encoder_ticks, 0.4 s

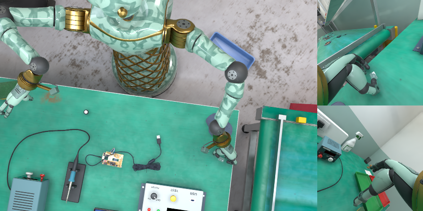R joints 157 67 47 129 59 96 -90, 399 -329 962, 30 -27 -91, 68 -61 40, 81, tips 13 -10 103, 18 89 104, 3 90 105. L joints 123 57 23 88 54 41 -47, 486 414 753, 39 -15 -91, -35 -94 0, 19, tips 13 -17 91, 14 -61 92, 5 -37 62. Torso joints 536. Camera 443 167 2066, -10 -2 -99, -14 99 -1
3829,2815,2588,3519,2717,3140,1025,81,13,-10,103,18,89,104,3,90,105,3444,2699,2312,3054,2667,2514,1510,19,13,-17,91,14,-61,92,5,-37,62,536

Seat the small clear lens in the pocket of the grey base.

3823,2809,2588,3512,2716,3134,1026,81,13,-10,103,18,89,104,3,90,105,3384,2671,2330,3019,2651,2501,1558,20,13,-17,91,13,-62,92,5,-37,62,536
